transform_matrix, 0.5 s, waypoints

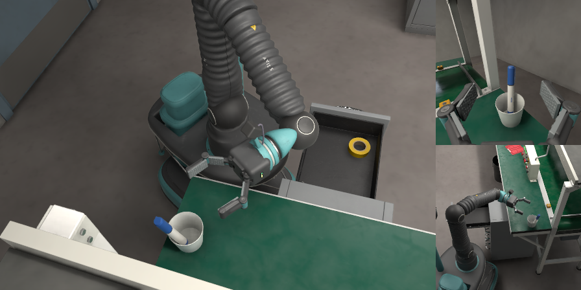R 346 -333 376, -17 -99 0, -99 17 -1, 96. Camera 651 -515 1014, -46 36 -81, 70 70 -9
matrix: -0.010 -0.985 -0.172 0.346 -0.002 0.172 -0.985 -0.333 1.000 -0.009 -0.004 0.376; gripper: 0.096

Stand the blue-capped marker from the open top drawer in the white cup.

done
